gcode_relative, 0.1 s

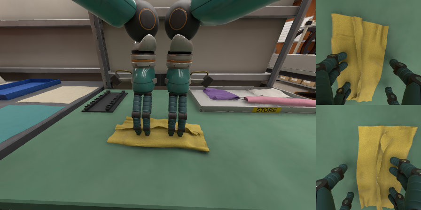R 481 -50 27, -1 0 -100, -100 7 1, 90, tips 0 -54 146, 12 53 147, -12 53 147. L 484 34 28, -2 0 -100, 100 -7 -2, 90, tips 0 54 146, 12 -52 146, -12 -53 147. Base. Head 0 26. Camera 200 0 211, 90 0 -44, 0 -100 0

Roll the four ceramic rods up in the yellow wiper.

T1 G91 G1 X0.0 Y0.0 Z0.0 A0.0 B0.0 C0.0 S90.0
T2 G91 G1 X0.1 Y0.0 Z-1.3 A0.0 B0.0 C0.0 S90.2
